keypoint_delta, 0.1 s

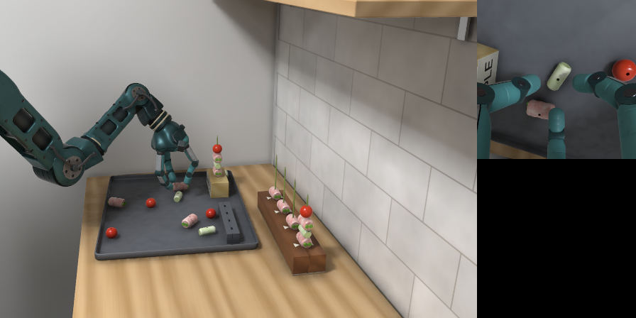R -161 526 1251, 13 99 0, -99 12 6, 39, tips 0 -28 152, 24 14 153, -24 14 152. Base. Camera 587, 0 35 94, 100 -1 0

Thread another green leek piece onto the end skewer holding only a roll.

R499513500503500499494500499t500500501i500500500m500500500 B500500500
